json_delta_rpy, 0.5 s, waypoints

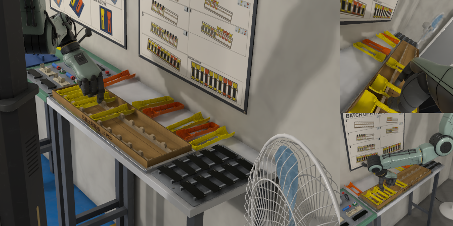R 472 28 38, 13 -7 -99, -52 -86 -1, 21, tips 19 28 148, 20 84 150, 8 54 76, -14 51 68. Base. Camera -1048 -807 870, 83 31 -46, 36 -93 2

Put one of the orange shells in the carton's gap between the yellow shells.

{"arm": {"position": {"x": 34.3, "y": 2.4, "z": 32.4}, "rotation": {"roll": 1.5, "pitch": 2.5, "yaw": 28.4}, "grip": 0.20, "thumb": {"thumb_x": -0.1, "thumb_y": -1.4, "thumb_z": 0.0}, "index": {"index_x": -1.0, "index_y": 1.8, "index_z": 0.0}, "middle": {"middle_x": 0.0, "middle_y": -2.0, "middle_z": 11.3}, "ring": {"ring_x": 1.3, "ring_y": -2.8, "ring_z": 11.1}}, "base": {"forward": -0.1, "left": 0.0, "turn_left": 0.0}}
